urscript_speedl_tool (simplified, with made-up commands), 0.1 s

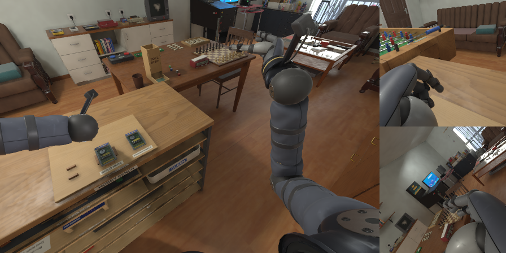R 169 140 499, -59 1 80, 80 -10 59, 96, tips 15 -12 123, 21 106 124, 4 106 125, -13 107 122, -28 104 102. L -419 400 403, -24 81 54, 95 30 -3, 41, tips 15 -8 124, 15 -85 125, 6 -43 74, -10 -40 66, -21 -39 59. Base. Camera 530, 0 70 72, 100 0 0

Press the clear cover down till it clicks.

right: speedl(in_tool([0.000, 0.000, 0.000, 0.00, 0.00, 0.00]), a=5)
right: rq_move(0)
right: set_thumb([0.000, 0.000, 0.000])
right: set_index([0.000, 0.000, 0.000])
right: set_middle([0.000, 0.000, 0.000])
right: set_ring([0.000, 0.000, 0.000])
right: set_little([0.000, 0.000, 0.000])
left: speedl(in_tool([0.003, -0.073, 0.013, -0.03, 0.03, 0.01]), a=5)
left: rq_move(147)
left: set_thumb([0.000, 0.000, 0.000])
left: set_index([0.000, 0.000, 0.000])
left: set_middle([0.000, 0.000, 0.000])
left: set_ring([0.000, 0.000, 0.000])
left: set_little([0.000, 0.000, 0.000])
set_base([0.000, 0.000, 0.00])
